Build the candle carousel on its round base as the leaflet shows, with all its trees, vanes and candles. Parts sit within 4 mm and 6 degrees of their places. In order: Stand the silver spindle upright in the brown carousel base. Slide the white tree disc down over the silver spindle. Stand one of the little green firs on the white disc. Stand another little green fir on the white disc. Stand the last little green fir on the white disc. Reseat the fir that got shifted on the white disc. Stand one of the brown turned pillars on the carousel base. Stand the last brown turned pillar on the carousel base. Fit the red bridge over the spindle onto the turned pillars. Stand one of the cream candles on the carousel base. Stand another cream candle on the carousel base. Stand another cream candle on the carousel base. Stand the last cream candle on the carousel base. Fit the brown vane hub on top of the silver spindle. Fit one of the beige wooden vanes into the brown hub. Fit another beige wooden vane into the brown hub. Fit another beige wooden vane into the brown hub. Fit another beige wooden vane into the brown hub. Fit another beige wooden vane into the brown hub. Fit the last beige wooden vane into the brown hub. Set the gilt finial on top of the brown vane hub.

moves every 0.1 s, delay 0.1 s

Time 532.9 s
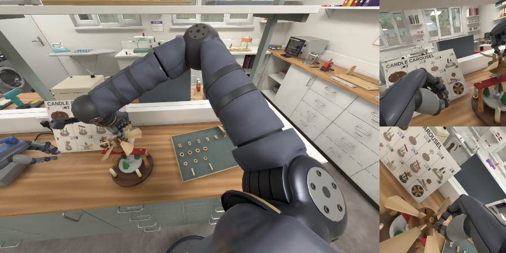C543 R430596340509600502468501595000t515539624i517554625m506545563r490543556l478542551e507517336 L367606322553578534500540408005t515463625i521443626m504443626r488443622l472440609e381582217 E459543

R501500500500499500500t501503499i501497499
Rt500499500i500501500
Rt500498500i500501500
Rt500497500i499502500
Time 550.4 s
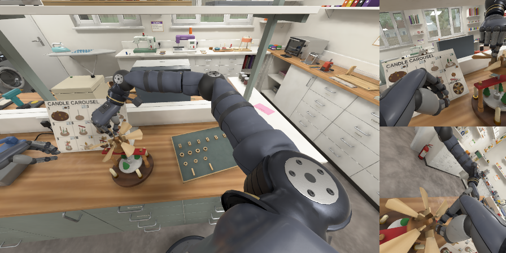C543 R421595340484599503436492423000t516537624i517550625m507545563r490543556l478542551e519548350 L367606322553578534501540409005t515463625i521443626m504443626r488443622l472440609e381582217 E459543

R499503503498507499500
R498502506497513496500
R497501507496515495500
R498500507496515496500
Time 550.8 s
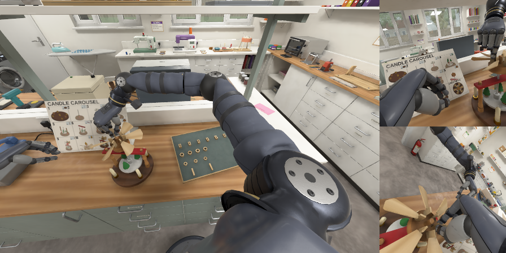C543 R420596341487599502427492433000t516537624i517550625m507545563r490543556l478542551e520548350 L367606322553578534501540408005t515463625i521443626m504443626r488443622l472440609e381582217 E459543

R500500505497515498500e506492501
R503500503499516500500e511489502
R503499502500516500500
R503499501500514500500
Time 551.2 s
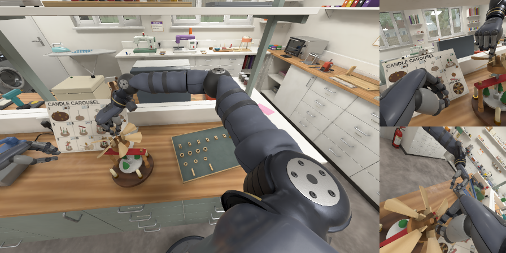C543 R420597343490599501413492452000t516537624i517550625m507545563r490543556l478542551e523545350 L367606322553578534501540408005t515463625i521443626m504443626r488443622l472440609e381582217 E459543

R502500501500508500500
R501500500500503500500
hold
R500500500
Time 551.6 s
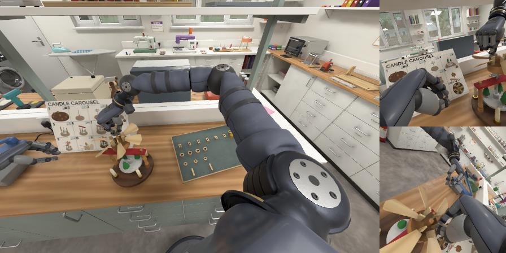C543 R421596343490599502408492461000t516537624i517550625m507545563r490543556l478542551e526543351 L367606322553578534501540408005t515463625i521443626m504443626r488443622l472440609e381582217 E459543

hold
Rt501507498i500496499
R500500500500499500500t500502500i500499500
R500500500500498500500t500499500i500501500
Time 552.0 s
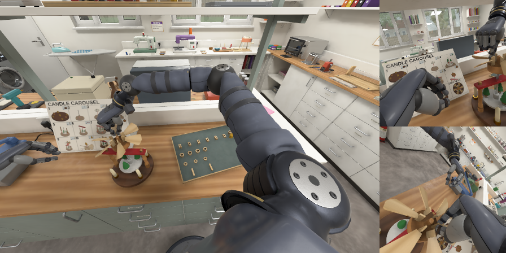C543 R421596344490599502408492461000t515537624i517551626m507545563r490543556l478542551e526543351 L367606322553578534500540408005t515463625i521443626m504443626r488443622l472440609e381582217 E459543

Rt500497500i500502501
Rt501496500i500503501
R500500500t500495500i499507501m500500501r500500501l500500501
Ri499509500m500499505r500498504l500498504
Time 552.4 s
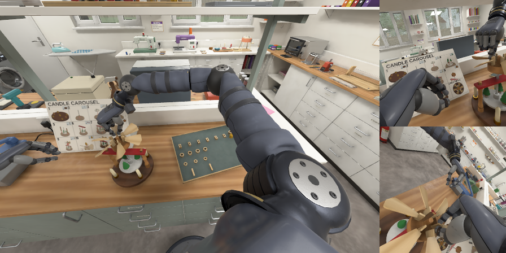C543 R421596344490599502409492460002t516533624i517554626m507545563r490543556l478542551e526543351 L367606322553578534501540408005t515463625i521443626m504443626r488443622l472440609e381582217 E459543

Rt500499500i499506499m500498507r500499503l501497504
Rt500503500m500498508r500498506l500499503
Rt500504500m500500506l501498503
Rm500499503r500500504l501498503
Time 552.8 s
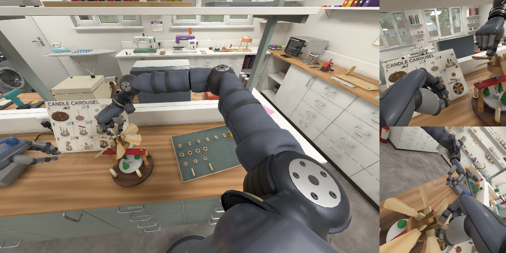C543 R421596344490599502409492460005t515532624i516560625m507543571r490541561l478540555e525543351 L367606322553578534501540408005t515463625i521443626m504443626r488443622l472440609e381582217 E459543

R502496500t499495500i499506500m500500502r500500502l501499503
R507487502500501500500t500485500i500514500r500500502
R516480505500503500500t500483500i500517500r500500502e517486500
R533482511500506500500i500512500r500500502l500500501
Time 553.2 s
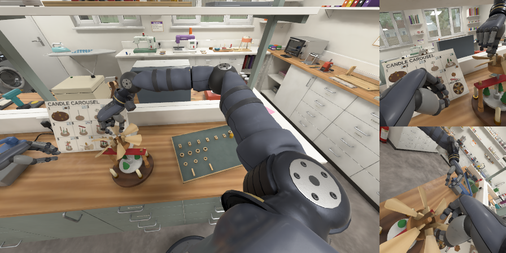C543 R423593344490599502408492461017t515524625i515570626m507543574r490540565l479539558e527542351 L367606322553578534501540408005t515463625i521443626m504443626r488443622l472440609e381582217 E459543

R547490515499509499500l500500501
R552502517499510499500
R551511516499509499500t500499500e550502496
R550517516499509499500
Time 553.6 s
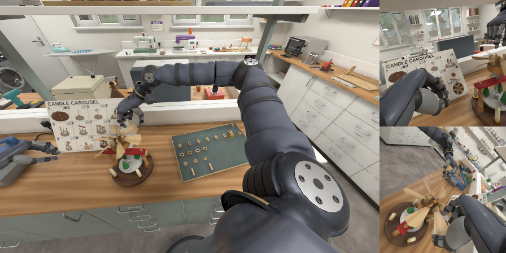C543 R442590351491600503404492473030t515516624i515578626m507543574r490541566l479539559e545539351 L367606322553578534500540409005t515463625i521443626m504443626r488443622l472440609e381582217 E459543

R549519516499509498500
R549520516499509498500
R549519516499509499500
R550519516499509499500
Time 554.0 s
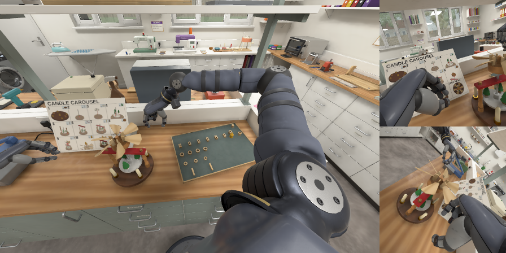C543 R464598358493600503401493486030t515515624i515578626m507543574r490541566l479539559e566543347 L367605322553578534501540409005t515463625i521443626m504443626r488443622l472440609e381582217 E459543

R550520516499509499500e541512481
R549520516499509499500e538510479
R548519516500509499500
R549519515500509498500
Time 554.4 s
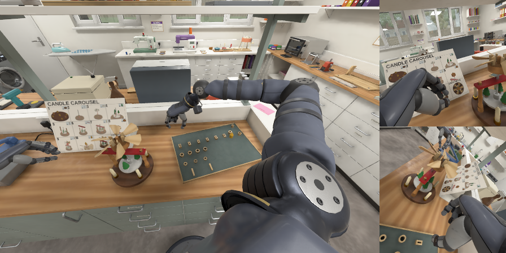C543 R485607365494600502400494500030t515515624i515578626m507543574r490541566l479539559e584549339 L367606322553578534501540408005t515463625i521443626m504443626r488443622l472440609e381582217 E459543

R549519516499509498500
R549519516499510499500
R549519516499510499500
R549519516500509499500
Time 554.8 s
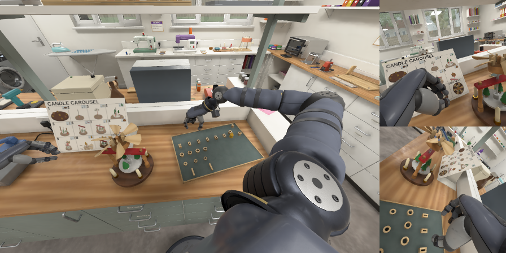C543 R507615372496600502401495515030t515515624i515578626m507543574r490541566l479539559e597554329 L367606322553578534500540408005t515463625i521443626m504443626r488443622l472440609e381582217 E459543

R549519516500509499500
R550520516499509498500
R550519516499509498500e512508482
R549519517500509499500
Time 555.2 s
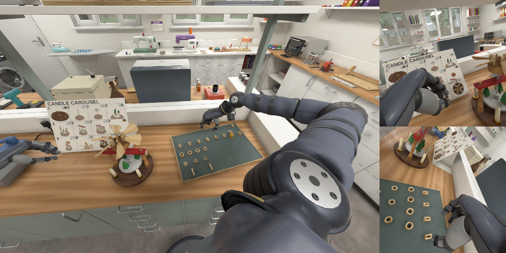C543 R529624379498600501404498528030t515515624i515578626m507543574r490541566l479539559e605557319 L367606322553578534501540409005t515463625i521443626m504443626r488443622l472440609e381582217 E459543

R548519517500509499500
R549520516499509499500
R549519516499509499500
R549519516500510499500
